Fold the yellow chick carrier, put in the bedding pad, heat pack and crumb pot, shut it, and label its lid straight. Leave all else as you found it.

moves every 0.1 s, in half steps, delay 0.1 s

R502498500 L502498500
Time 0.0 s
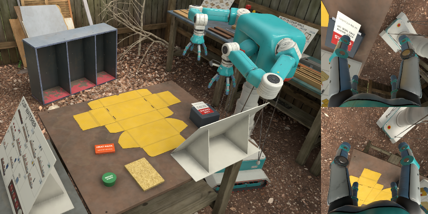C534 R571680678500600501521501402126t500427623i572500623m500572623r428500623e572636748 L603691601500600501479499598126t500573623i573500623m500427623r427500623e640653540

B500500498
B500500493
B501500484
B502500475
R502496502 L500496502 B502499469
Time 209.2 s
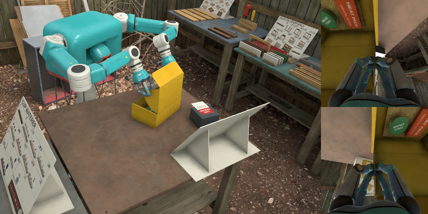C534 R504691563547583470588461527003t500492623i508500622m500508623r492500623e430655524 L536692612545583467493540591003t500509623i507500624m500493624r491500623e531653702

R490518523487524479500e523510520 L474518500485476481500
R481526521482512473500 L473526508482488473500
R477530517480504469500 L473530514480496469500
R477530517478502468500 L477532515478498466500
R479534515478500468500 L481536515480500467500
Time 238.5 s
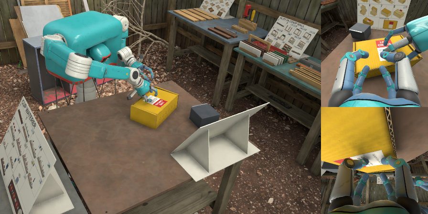C534 R507710589552577538501455589041t500474623i528500623m500528623r472500623e430641525 L501698613568541440475435428039t500526623i526500623m500474623r474500623e454731692

Rt500497501
hold
R498502502t500496501
R498500502 L502494502500500498500t500503500i504500500m500497500r496500500
R498480502t500495501 L525472522494500494500t500510500i510500500m500490500r489500500e488502497
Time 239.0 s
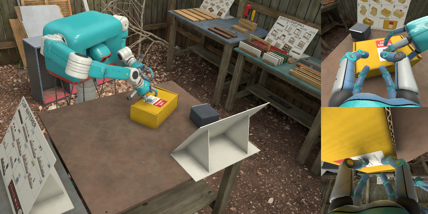C534 R507710589552577538501455589040t500474622i528500623m500528623r472500623e430641525 L501698613568541440475435428039t500526623i526500623m500474623r474500623e454731692

R496454498t500492501i503500500m500504500r496500500 L547448541491500489500e498502500
R475432482i504500500m500505500 L538456535493500491500
R450422465t500498500r496500500
R435422452t500497500i506500500m500506500r494500500
R437424454
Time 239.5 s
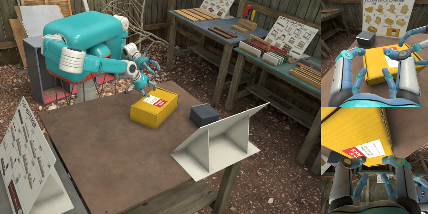C534 R502698585552577538501455589052t500466623i532500623m500532623r469500623e422633521 L509691619570534438471434431059t500536623i536500623m500464623r464500623e455731692

R460450473
R485482491
hold
hold
hold
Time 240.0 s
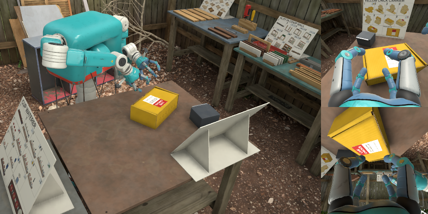C534 R493687578552577538501455589059t500464623i536500623m500536623r464500623e409628516 L509691618571534438471434431059t500536623i536500623m500464623r463500623e455731692

hold
R493482487t500493500i507500500m500507500r493500500 L514472505t500507500i508500500m500492500r493500500
R486468475t500496500i504500500m500504500r496500500 L528448508t500504500i504500500m500496500r496500500e541484459
R482462471t500489500i511500500m500511500r489500500 L530438508t500511500i511500500m500489500r489500500e561478456
R482464471t500497500i503500500m500503500r497500500 L531440510t500503500i504500500m500496500r496500500e573474461
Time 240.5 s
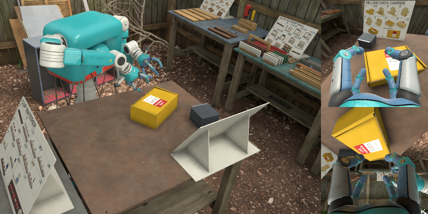C534 R492685576552577538501455589065t500461624i539500623m500539623r461500623e406627515 L511687619571534438471434431066t500540623i539500623m500461623r461500623e459729687

R484462471t500490500i510500500m500510500r490500500 L531440510t500510500i511500500m500490500r490500500e569470460
R484464473t500485500i516500500m500516500r484500500 L528442508t500515500i516500500m500484500r484500500e553470459
R489478483t500485500m500516500 L516462505t500515500i515500500e528480474
Rt500491499r490500499 Le509494491
hold
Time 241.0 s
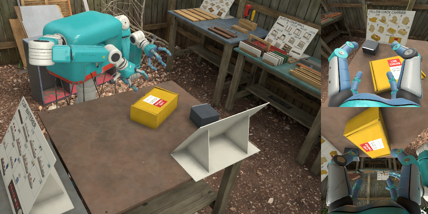C534 R488676568551577538501455589101t500442624i557500624m500557624r443500624e398625514 L519672621570534438471434431102t500558624i557500624m500443624r443500623e474722677

L500498502
R498496500r499500500
hold
hold
hold
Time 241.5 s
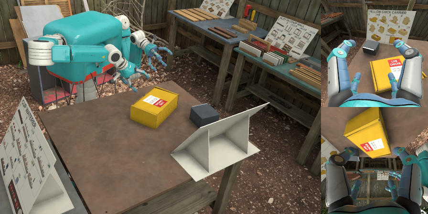C534 R487676568551577538501455589108t500439623i560500623m500561623r439500623e397625514 L519672621570534438471434431108t500561623i561500623m500440623r440500623e474722677

hold
hold
hold
hold
hold
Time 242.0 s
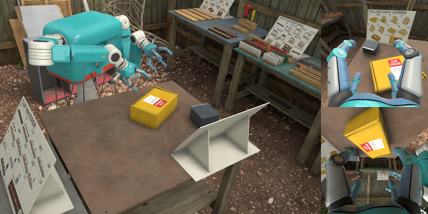C534 R487676568551577538501455589108t500439623i560500623m500561623r439500623e397625514 L519672621570534438471434431108t500561623i561500623m500440623r440500623e474722677

hold
hold
hold
hold
hold
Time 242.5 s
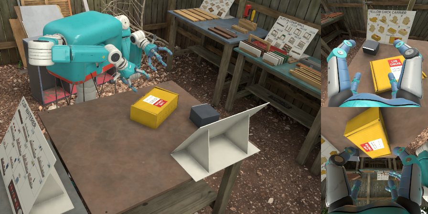C534 R487676568551577538501455589108t500439623i560500623m500561623r439500623e397625514 L519672621570534438471434431108t500561623i561500623m500440623r440500623e474722677

done
